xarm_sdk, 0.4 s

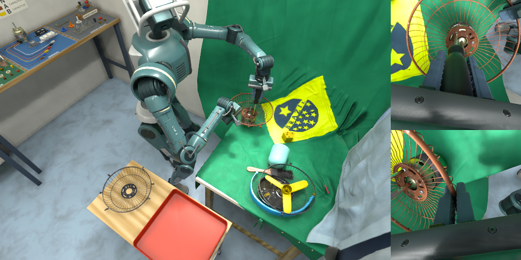R 399 -43 848, 30 33 -89, -62 -64 -45, 5. L 498 21 972, 0 -1 -100, -99 10 0, 29. Base. Camera 340 -892 1820, -12 61 -78, 99 15 -4
right.set_servo_cartesian([398.5, -43.1, 847.8, -153.4, 0.7, -43.5])
right.set_gripper_position(39)
left.set_servo_cartesian([497.9, 20.7, 971.8, -179.8, -0.6, -95.8])
left.set_gripper_position(228)
base.move(0.0, 0.0, 0.0)

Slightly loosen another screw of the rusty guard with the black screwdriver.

right.set_servo_cartesian([399.1, -42.4, 848.8, -152.7, 0.4, -43.0])
right.set_gripper_position(0)
left.set_servo_cartesian([497.4, 22.1, 969.4, -180.6, -0.6, -40.2])
left.set_gripper_position(0)
